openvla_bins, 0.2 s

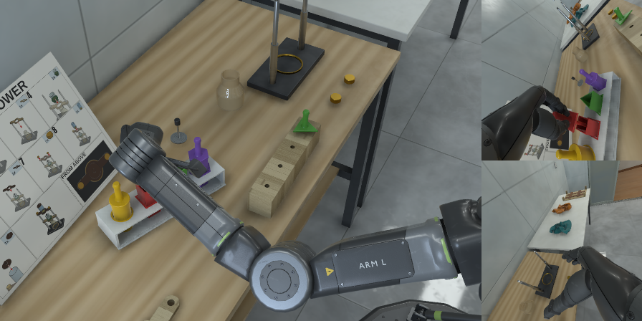R 331 -407 1226, -75 25 62, 47 -47 75, 96, tips 15 -12 123, 21 106 124, 4 106 125, -13 107 122, -28 104 102. L -189 6 1221, -25 49 83, -11 84 -53, 4, tips 14 -35 124, 24 -53 126, 6 -54 125, -10 -43 56, -22 -42 51. Base. Camera 1800, 1 -69 -72

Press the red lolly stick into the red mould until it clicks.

128 128 128 128 128 128 255 128 128 128 128 128 128 128 128 128 128 128 128 128 128 128 128 138 139 128 128 128 0 128 128 128 128 128 128 128 128 128 128 128 128 128 128 128 128 128 128
